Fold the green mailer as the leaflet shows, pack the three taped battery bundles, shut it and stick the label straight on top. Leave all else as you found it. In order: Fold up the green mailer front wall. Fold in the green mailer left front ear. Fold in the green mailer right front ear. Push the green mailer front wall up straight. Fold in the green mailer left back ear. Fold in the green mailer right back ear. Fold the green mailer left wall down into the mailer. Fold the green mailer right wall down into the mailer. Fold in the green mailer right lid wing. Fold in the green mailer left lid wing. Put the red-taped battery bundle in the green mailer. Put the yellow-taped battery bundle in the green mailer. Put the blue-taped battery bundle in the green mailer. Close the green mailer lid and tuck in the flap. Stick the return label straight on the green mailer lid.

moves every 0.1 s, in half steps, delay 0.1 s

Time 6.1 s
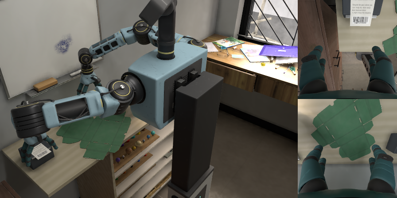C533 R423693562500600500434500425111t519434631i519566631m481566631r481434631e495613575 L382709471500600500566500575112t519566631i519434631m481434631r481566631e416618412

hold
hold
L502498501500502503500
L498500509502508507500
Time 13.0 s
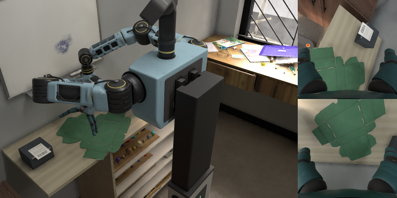C533 R423694564501600503441503419111t519415619i519586619m481586619r481414619e494613574 L414706512454584473412461526112t519585619i519414619m481414619r481586619e408627466

R509516533515454494500t500511507i500489507m500489507r500511507 L466564506t500488508i500512507m500511507r500489507
R509516533515454494500t500513508i500489507m500489507r500511507 L468564507t500488508i500512508m500511507r500489507
R509516533515454494500t500514506i500486508m500486508r500514508 L468566507t500487507i500512508m500514508r500486508
R509516533514456493500t500513504i500487506m500487506r500513506 L469566506t500487504i500511506m500513506r500487506
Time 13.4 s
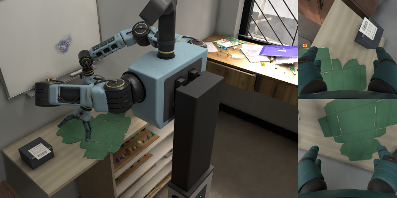C533 R424697570503599511465512407111t519429628i519574627m481574627r481426627e494615574 L408717513454584472412461527112t519572628i519426627m481426627r481574626e408632467

R509514533514456493500t500511502i500488504m500488504r500512504 L468566507t500488502i500512503m500512503r500488503
R509516533515456494500t500514501i500489502m500489502r500511502 L471562507t500487500i500513501m500511501r500489501
R509516533515454494500t500512500i500487500m500487500r500513500 L481544505t500488500i500513500m500513500r500487500
R509516533515454494500t500512500i500489500m500489500r500511500 L490524502t500488500i500512500m500512500r500487500
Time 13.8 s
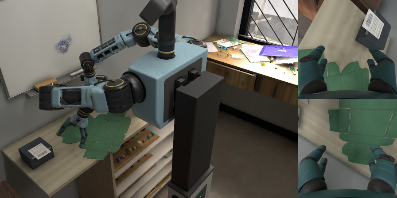C533 R425700576503598520490520403099t519445631i519560632m481560632r481440632e494616574 L402727515454584472412461527099t519556631i519440631m481440631r481560631e410637469

R507514532515454494500t500511500i500489500m500489500r500511500 Lt500488500i500512500m500512500r500487500
R509516533514454493500t500505500i500489500m500489500r500511500 Lt500490500i500512500m500512500r500487500
R509516533515456494500t500505500i500489500m500489500r500511500e508518515 Lt500495500i500511500m500511500r500494500
R509516533515456494500t500501500i500499500m500499500r500501500 Lt500497500i500505500m500505500r500495500
